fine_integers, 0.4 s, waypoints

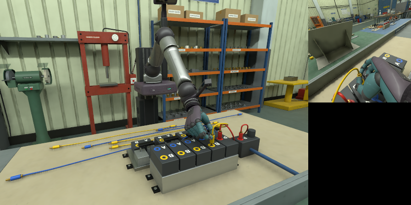R 800 -71 950, 61 35 -71, 52 -86 2, 1, tips 18 37 106, 18 60 108, 6 45 63, -10 43 56, -22 42 51. Base. Camera 1193 -436 1212, -90 35 -25, 37 93 -3
80024,-7096,95020,-26364,-7468,-11014,54,1800,3737,10637,1842,6050,10846,624,4532,6254,-1036,4306,5563,-2199,4193,5065,0,0,0

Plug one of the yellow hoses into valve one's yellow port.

79842,-6955,93978,-26375,-7470,-11010,0,2223,6603,8137,2529,2952,8331,627,4496,6292,-1058,4336,5551,-2140,4142,5102,7,-1,-1
